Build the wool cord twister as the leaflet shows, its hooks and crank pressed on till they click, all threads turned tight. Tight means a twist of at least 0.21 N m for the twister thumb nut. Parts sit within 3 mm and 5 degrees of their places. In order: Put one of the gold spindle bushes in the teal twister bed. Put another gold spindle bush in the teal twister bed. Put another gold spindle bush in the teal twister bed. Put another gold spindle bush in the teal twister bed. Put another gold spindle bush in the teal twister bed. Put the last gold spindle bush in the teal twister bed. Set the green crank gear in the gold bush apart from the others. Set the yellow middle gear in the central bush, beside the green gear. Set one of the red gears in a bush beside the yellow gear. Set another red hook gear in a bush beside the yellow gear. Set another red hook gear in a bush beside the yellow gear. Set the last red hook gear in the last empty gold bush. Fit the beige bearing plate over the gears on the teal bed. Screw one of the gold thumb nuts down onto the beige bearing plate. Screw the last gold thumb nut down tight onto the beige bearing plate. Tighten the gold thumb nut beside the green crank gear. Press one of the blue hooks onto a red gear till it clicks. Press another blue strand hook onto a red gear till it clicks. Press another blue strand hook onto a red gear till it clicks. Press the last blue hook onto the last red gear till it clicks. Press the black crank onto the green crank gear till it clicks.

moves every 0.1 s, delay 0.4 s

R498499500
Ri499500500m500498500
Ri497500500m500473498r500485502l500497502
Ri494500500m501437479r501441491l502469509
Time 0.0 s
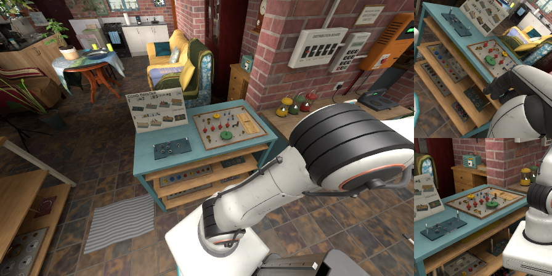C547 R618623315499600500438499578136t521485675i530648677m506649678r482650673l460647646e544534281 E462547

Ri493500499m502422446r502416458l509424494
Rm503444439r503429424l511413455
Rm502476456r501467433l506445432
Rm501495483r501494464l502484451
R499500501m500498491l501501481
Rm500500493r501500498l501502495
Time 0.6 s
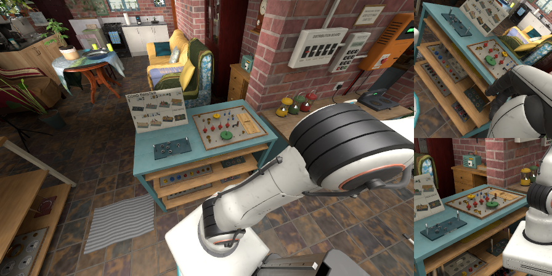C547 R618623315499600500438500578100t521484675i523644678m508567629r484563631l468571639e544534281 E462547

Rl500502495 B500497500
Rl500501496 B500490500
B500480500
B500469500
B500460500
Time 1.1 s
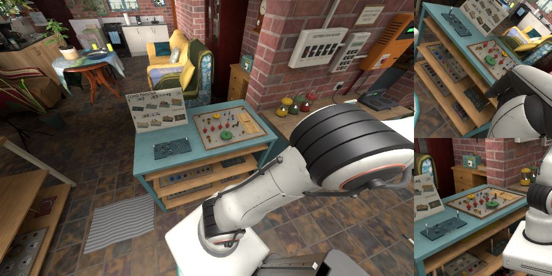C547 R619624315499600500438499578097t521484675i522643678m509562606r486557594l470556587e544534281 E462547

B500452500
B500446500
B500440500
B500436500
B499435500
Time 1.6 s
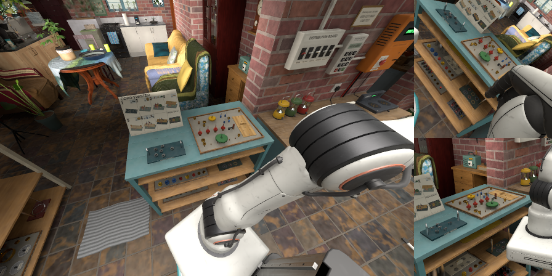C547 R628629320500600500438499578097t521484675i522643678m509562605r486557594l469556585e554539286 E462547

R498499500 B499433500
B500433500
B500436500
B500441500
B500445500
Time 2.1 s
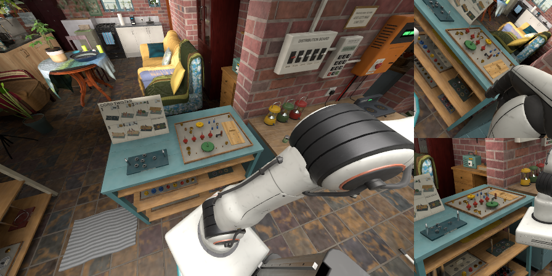C547 R628629318500600500438499579097t521484675i522643678m509562605r486557594l470556585e553539285 E462547

B500452500
B500460500
B500469500
B500478500
B500489500
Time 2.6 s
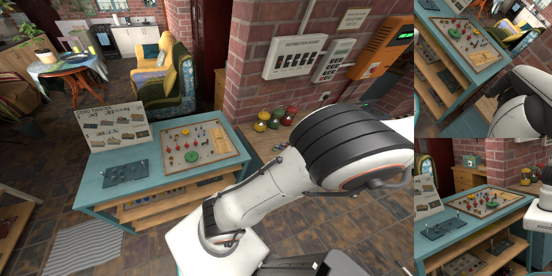C547 R622627317499600500438500579097t521484675i522643678m509562605r486557594l469556585e547537283 E462547

hold
hold
hold
hold
E502500
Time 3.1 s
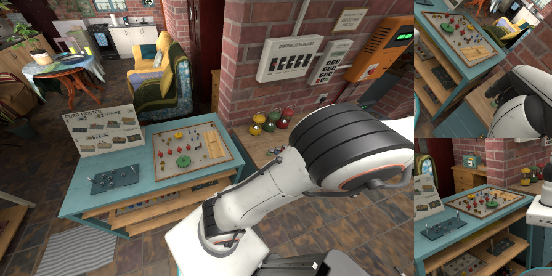C547 R619628315499600500438499579097t521484675i522643678m509562605r486557594l469556585e544538281 E462547

R498499500 E519503
E548507
E580511
E600513
E601513
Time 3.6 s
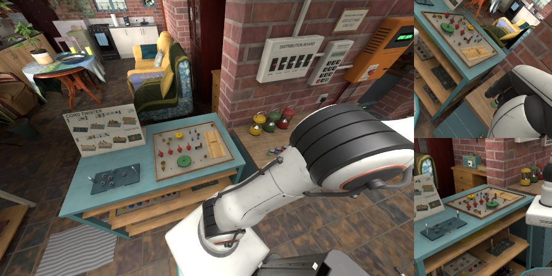C547 R620628315499600500438499579097t521484675i522643678m509562605r486557594l470556585e545538281 E464547

E581511
E549507
hold
hold
hold
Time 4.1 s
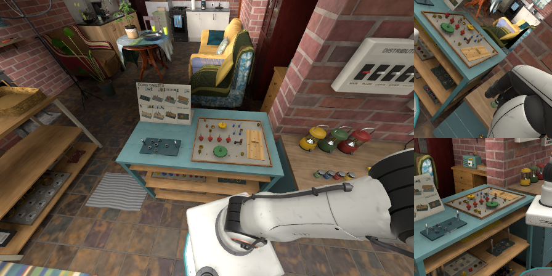C550 R642628266499600500473499596097t521484675i522643678m509562605r486557594l469556585e560538264 E490551

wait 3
R499500501
R499504501e500505500
R499510501e500511500
R499516501e500517500
R499521501e500520500
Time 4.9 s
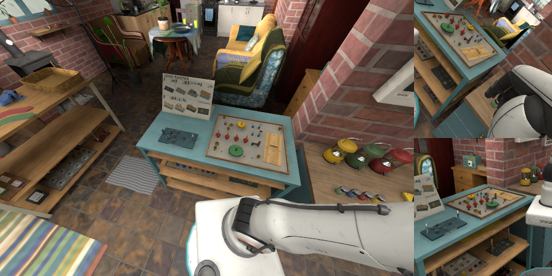C551 R650629236500600500489499599097t521484675i522643678m509562605r486557594l469556585e569540247 E494551

R499525501e501521500
R499524501e501520500
R499519502e500519500
R499517502e499519501
R499518501e499520500
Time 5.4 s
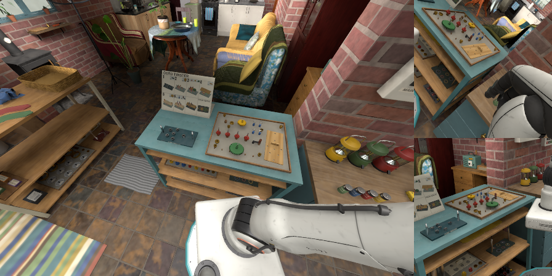C552 R653631240500600500489500599097t521484675i522643678m509562605r486557594l470556585e572542250 E494551

R499519501e500520500
R499518501e500520500
R499519501e500520500
R499520501e500520500
R499519501e500520500
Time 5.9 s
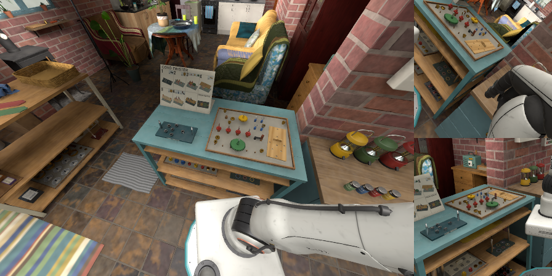C551 R649632244500600500489500599097t521484675i522643678m509562605r486557594l470556585e568542254 E494551

R499518501e499520500
R499516501e499520501
R499512501e498519501
R499506501
hold
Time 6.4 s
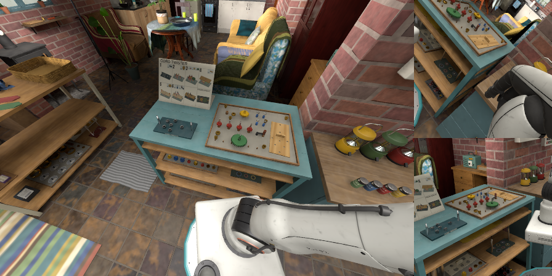C552 R649631238500600501489499599097t521484675i522643678m509562605r486557594l470556585e568540249 E494551

hold
hold
hold
R498490502t500501500i499501500
R497481504t500506501i499495500
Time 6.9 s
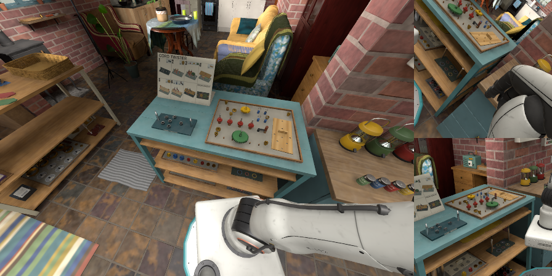C550 R653621241500600500490499599097t521484675i522643678m509562605r486557594l470556585e572532253 E494551

R492482513500499500500t500511501i500490500
R487490523t500515501i500488500
R481495534500498500500t500514501i500489500
R476498543500497500500t500513500i500488500
R474499546500496500500t500512500i500488500
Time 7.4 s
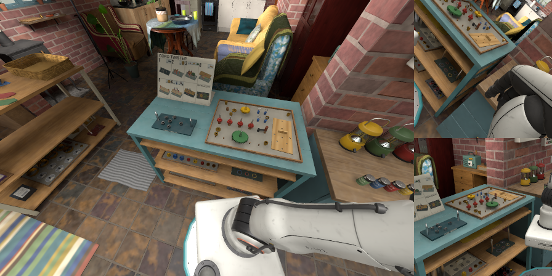C551 R649621240500600501489499599088t522490676i521637678m509562605r486557594l470556585e567535250 E494551

R473499546501496500500t500511500i500489500
R473499546502496501500t500511500i500488500
R473499547502496501500t500510500i500488500
R474499547501496500500t500509500i500488500
R473500547501496500500t500510500i500488500
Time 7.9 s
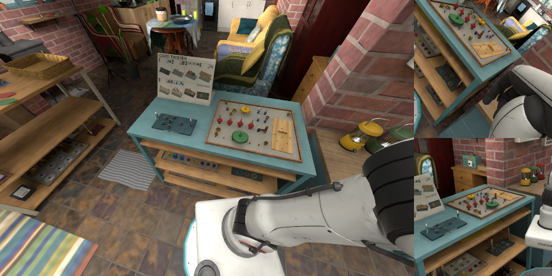C550 R640615263500600499484501599060t522510677i521620678m509562605r486557594l470556585e554526264 E494551

R473500546502496500500t500510500i500494500
R473499547502496501500t500510500i500494500
R474499547502496501500t500502499i500495499r500500499
R474499547502496500500t501513497i502481496m500500497r500501497l501500497
R474499546502495500500t500503500i500499500m500500501r500501500l501500500
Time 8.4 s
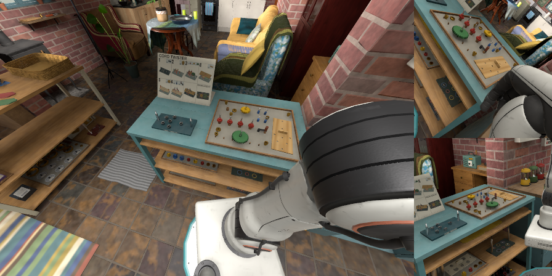C550 R626615288500600500477500597036t522525677i522602678m509562605r486557594l470556585e538525269 E494551

R473499547503495500500t500509499i500494499m500500499r500500499l500500499
R474500547503496500500t501518496i501487496m500500497r500501497l500501497
R474500547502496500500t499498501i499505501m500500501r500500501l500500501
R474499546502495500500
R474499546503495501500r500500503l500500502
